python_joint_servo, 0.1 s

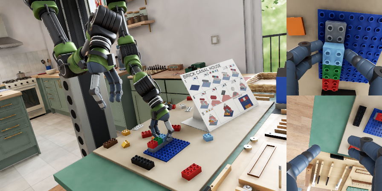R joints 4 21 96 -37 -97 -124, 601 -320 316, 0 0 -100, -33 94 0, 45, tips 0 -32 145, 12 30 146, -12 31 146. L joints -34 19 55 -27 -44 -133, 537 -47 52, -4 0 -100, 100 -4 -4, 33, tips 0 23 144, 12 -27 147, -12 -27 147. Torso joints 813. Base. Camera 1103 -653 467, -70 66 -25, 71 69 -17
right.servo_j([0.063, 0.372, 1.670, -0.640, -1.689, -2.168])
right.gripper.move(0.045)
right.move_thumb(0.000, -0.032, 0.145)
right.move_index(0.012, 0.030, 0.146)
right.move_middle(-0.012, 0.031, 0.146)
left.servo_j([-0.592, 0.325, 0.961, -0.479, -0.762, -2.327])
left.gripper.move(0.033)
left.move_thumb(0.000, 0.023, 0.144)
left.move_index(0.012, -0.027, 0.147)
left.move_middle(-0.012, -0.027, 0.147)
torso.move(0.813)
base.move(0.000, 0.000, 0.000)

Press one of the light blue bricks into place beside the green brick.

right.servo_j([0.063, 0.371, 1.671, -0.640, -1.689, -2.168])
left.servo_j([-0.592, 0.324, 0.963, -0.479, -0.763, -2.327])
left.gripper.move(0.046)
left.move_thumb(0.000, 0.032, 0.145)
left.move_index(0.012, -0.031, 0.147)
left.move_middle(-0.012, -0.031, 0.147)
